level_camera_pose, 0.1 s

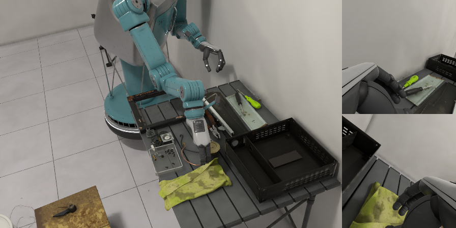R 29 834 813, 1 100 0, 8 -1 -100, 30, tips 15 24 124, 21 69 125, 4 69 125. L 109 809 1318, -7 61 -79, -99 5 13, 20, tips 15 -29 124, 21 -64 125, 4 -64 125. Camera 906, -6 62 78, 100 10 0
R507709453501600500508499400030t500500500i500500500m500500500 L527702580493561421401505513020t500500500i500500500m500500500

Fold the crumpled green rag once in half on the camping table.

R509708452503600498491498400022t500507498i500495499m500497499
